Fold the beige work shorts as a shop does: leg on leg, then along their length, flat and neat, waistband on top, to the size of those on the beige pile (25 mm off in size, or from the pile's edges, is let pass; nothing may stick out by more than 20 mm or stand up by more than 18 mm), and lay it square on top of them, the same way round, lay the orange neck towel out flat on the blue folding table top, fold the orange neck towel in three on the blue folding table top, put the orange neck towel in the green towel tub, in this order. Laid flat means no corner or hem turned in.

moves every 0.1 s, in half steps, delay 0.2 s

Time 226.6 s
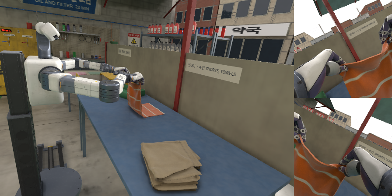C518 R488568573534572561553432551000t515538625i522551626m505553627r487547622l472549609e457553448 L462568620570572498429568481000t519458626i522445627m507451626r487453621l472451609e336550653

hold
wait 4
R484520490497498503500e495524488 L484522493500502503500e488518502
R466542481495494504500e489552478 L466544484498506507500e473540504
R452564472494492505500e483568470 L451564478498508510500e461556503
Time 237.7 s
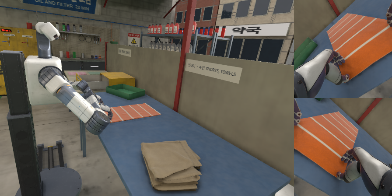C518 R430633538500600506583497556041t515519624i521575625m504576625r487576622l472578609e443595445 L401634590504600496409502458041t515481624i521425625m504425625r487424622l472422609e316602638

Le504496502
L500500500500500500500
hold
hold
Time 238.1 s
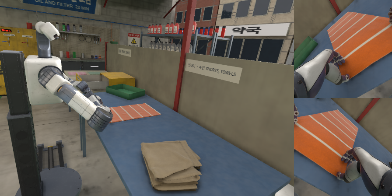C518 R430634538499600505584498555041t515519624i521575625m504576625r487576622l472578609e446591446 L401635590504600497410502456041t515481624i521425625m504425625r487424622l472422609e318597641

R500502500
R500504500 L502502499
R500506500 L502506499
R500506500 L500508500
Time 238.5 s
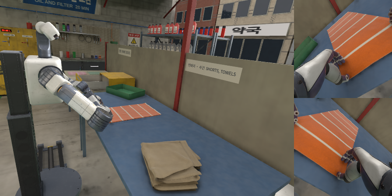C518 R430635538499600505584498555041t515519624i521575625m504576625r487576622l472578609e446591446 L401635590504600496410502456041t515481624i521425625m504425625r487424622l472422609e318597641

R498506501 L500508500
R498506501 L500506500
R501506502 L500506500
R501506502 L500506500
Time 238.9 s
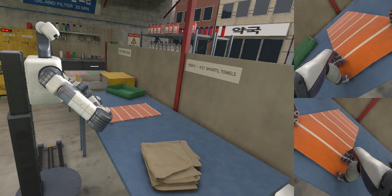C518 R430636538499600505584498555041t515519624i521575625m504576625r487576622l472578609e446591446 L401636590504600496410502456041t515481624i521425625m504425625r487424622l472422609e318598641

R500508500 Lt501500500
L500506500
Rt500499501
Rm501500501 Lt501500501
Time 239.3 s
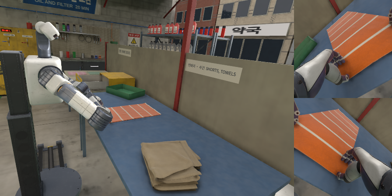C518 R429637538499600506584498555041t515519624i521575625m504575625r487576622l472578609e446590447 L401636590504600496410502456041t514482624i521425625m504425625r487424622l472422609e318597641

hold
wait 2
R503506500t500502500i500498500m500497500r500497500l500496500 Lt501497500i500501500m500502500r500503500l500503500
Rt500505500i500496500m500495500r500495500l500494500 L501506502t501494500i500504501m500504501r500506500l500506500
R504506502i500496500m500495500r500495500l500494500 L504506502m500504500l500506500
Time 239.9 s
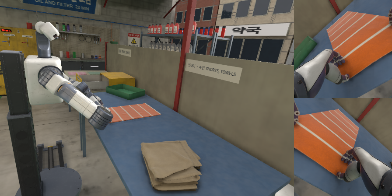C518 R429636538499600506584498555041t515519625i521575625m504575625r487576622l472578609e447589447 L401636590504600496410502456041t514481625i521425625m504425625r487424622l472422609e318596641

R507506502t500506500i500496500m500495500r500495500l500494500 L507506505t500494500i500505500m500505500r500506500l500506500
R508506504t500506500i500496500m500495500r500495500l500495500 L507506505t500494500i500507500m500505500r500506500l500505500
R508506504i500496500m500495500r500495500l500495500 L507506505i500507499m500505500r500506500l500505500
R507506505t500506499i500496500m500495500r500495500l501495500 L508506504t500494500i500506500m500505500r500506500l500505500
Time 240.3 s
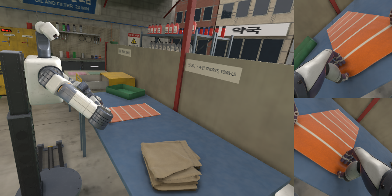C518 R430636539499600506584498555032t515523625i521570625m504569625r487569622l472570609e447589447 L402636591504600496410502456031t515476625i521430626m504430625r487432622l472430609e319596641

R507506505t500506499i500496500m499495500r500495500l501495500 L508506504t500494500i500506500m500505500r500506500l500505500
R507506505t500506500i500496500m500495500r500495500l500495500 L507506505t500494499i500505500m500505500r500506500l501505500
R508504504i500496500m500495500r500495500l500496500 L505506503t500493499i500506499m500505500r500506500l501505500
R508506504t500504500i500496500m500495500r500494500l500496500 L505506503t500494500i500506500m500505500r500506499l500505500
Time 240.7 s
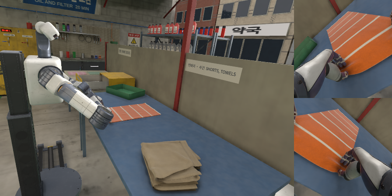C518 R431636540499600506584498555020t515529624i521564625m504563625r487563622l473564609e448588448 L403636591504600496410502456018t515471625i521438626m504436625r487439622l472436609e319596641

R508506504t500505500i500496500m500495500r500494500l500496500 L507506502m500504500r500506499l500504500
R505506503t500506500i500496500m500495500r500494500l500496500 L507506502t500495500i500505500m500504500r500506500l500505500
R505506503i500496500m500495500r500494500l500496500 L507506502t500494499i500506499m500504500r500505500l500505500
R507506505t500507499i500496500m500495500r500494500l500495500 L508506504t500493499i500506499m500504500r500505500l500505500
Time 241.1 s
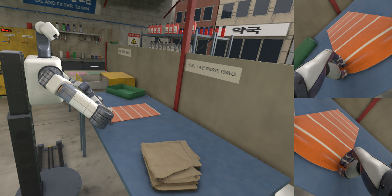C518 R433636540499600506584498555010t515533625i521559625m504557625r487556622l472558609e448588448 L404636592504600497410502456007t515465625i521444626m504442625r487447621l472442609e320596641

Rt500507499i500496500m500495500r500494500l500495500 Lt500497499i500506499m500505500l500505500
Rt500503499i500496500m500495500l500495500 Li500506499m500505500l500505500
Ri500495500m500494500l500496500 Lm500505500
Ri500494500m500499499 Lm500506500
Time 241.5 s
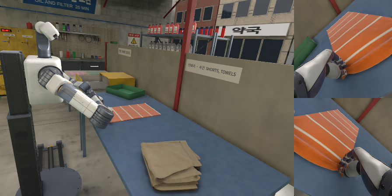C518 R433636541499600506584498555004t515535625i521555626m504553626r487548622l472552609e448588448 L405636592504600496410502456004t514466626i521448626m504446626r487453622l472449609e321596641

Ri500494499 Lt502484496i499507498m500503498
R500506497t500508498i500497499m500497499 Lt503470489i498514494m501507496
Rt502522493i499490496m501493498 Lt506458480i498521490m501510494
Rt504535485i498483492m501489495 Lt506458479i499522489
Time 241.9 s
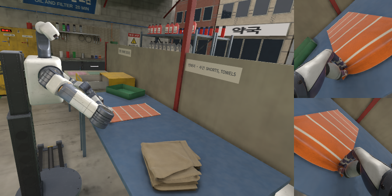C518 R433636541499600506584497555003t515533625i522552626m504552625r487547622l472549609e448588448 L405636592504600497410502457002t514466625i521450626m504448626r487453622l472451609e321596641

Rt505541479i497479489m501487493 Lm500509495
R500506500 Li498523489
Lt506460479
Lt506459478i496524488m501511495
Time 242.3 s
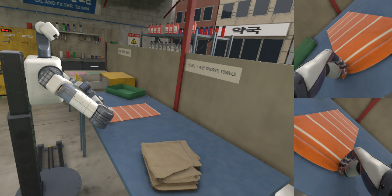C518 R433636541499600506584498555000t516537625i521552626m504550626r487547622l472549609e448588448 L405636592504600496410502456000t514463625i522449626m504449625r487453622l472451609e321596641

R500502500 L500502503m502511495
R501492502 L500494503
R503480503498498501500 L500480503
R503462503501498502500 L501462502497502500500
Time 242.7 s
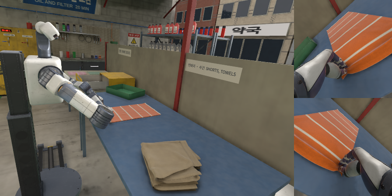C518 R434636541499600506584498555000t516537625i522552626m505550626r487547622l472549609e448588448 L405636592504600496410502456000t513463625i522450626m502450625r487453622l472451609e321596641

R503448503503500503500 L503446500494502499500
R503436503502500506500 L504436499494500499500
R504428505501500507500 L506428501494500502500
R507420505498500507500 L508420504494500505500
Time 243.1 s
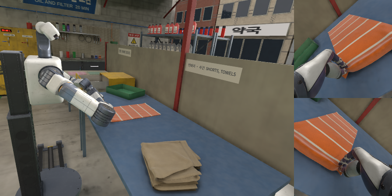C518 R434628542497600506583499555000t516537625i522552626m505550625r487547622l472549609e450585449 L405628592504600494410501457000t514463625i522450626m506449625r487453622l472451609e322593643

R508418506496500508500 L509418505495500509500
R508416506495500509500 L509416505495500509500
R511422507495500509500 L509422505495500509500
R512428505494500508500 L511428507496500508500
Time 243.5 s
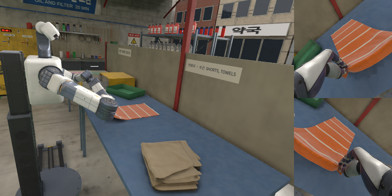C518 R435612543492600505583504555000t516537625i522552626m505550625r487547622l472549609e453578451 L407612593500600490410496457000t514463625i522450626m506449625r487453622l472451609e328587646

R514436507494500508500 L514438507498500510500
R515448509494500508500 L516448507496500511500
R513462510496500508500 L515462506495500509500
R508480506497500505500 L509480505
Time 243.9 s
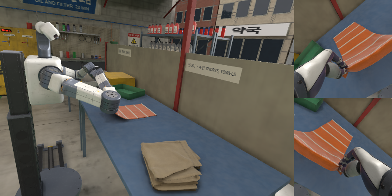C518 R437598544486599501583511555000t516537625i522552626m505550625r487547622l472549609e457569455 L409598594494599488410489457000t514463625i522450626m506449625r487453622l472451609e337581647

Le501488504
hold
hold
L499500498
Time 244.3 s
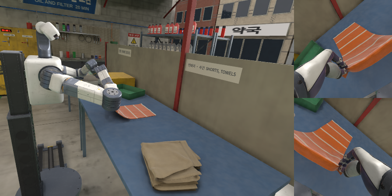C518 R438594545483599499583514554000t516537625i522552626m505550625r487547622l472549609e458566458 L410594595491599486411486457000t514463625i522450626m506449625r487453622l472451609e341577647

hold
hold
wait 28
R499480496 L495480497500502500500e502480506
R496462493 L491462492e506458511
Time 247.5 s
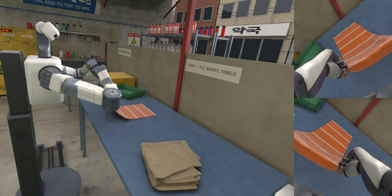C518 R438595545484599499583514554000t516537625i522552626m505550625r487547622l472549609e458567458 L410594595491599486411486457000t514463625i522450626m506449625r487453622l472451609e340577647

R495452494501500502500 L489454493e507442512
R495462497500498503500 L491462495500500503500e505446512
R501480502498498504500 L497478500498500504500e504466507
R507500505497500505500 L508498504497500505500
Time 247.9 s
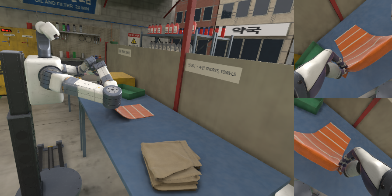C518 R438588544483599500583515555000t516537625i522552626m505550625r487547622l472549609e458564458 L408588594491599486411486458000t514463625i522450626m506449625r487453622l472451609e341570649

R516528510494502508500 L519528510495498509500
R523550512493504511500 L527550514495496512500
R528566516491506515500 L531566519491496515500
R530570517490506516500 L534570519491494518500
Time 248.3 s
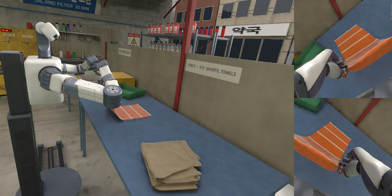C518 R439588544480598497582518554000t516537625i522552626m505550625r487547622l472549609e459563459 L410588594487598484411482458000t514463625i522450626m506449625r487453622l472451609e342566650

R531570519488504517500 L534570519490494519500
R534570519488504520500i497479490 L535570521491494520500
R538566521488506520500 L539566522488496520500
R541562521488506520500 L543562524488496520500
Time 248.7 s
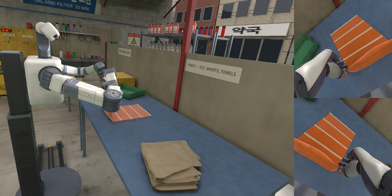C518 R445603548467594490580533549000t516537625i522552626m505549625r487547622l472549609e458569461 L416603598475594477417467456000t514463625i522450626m506449625r487453622l472451609e344572648

R543558524488506520500 L546558527488494520500
R543556524489506522500 L544556526488494520500
R543550524490504519500 L544550526488494520500
R542546523491504518500 L542546525491496518500
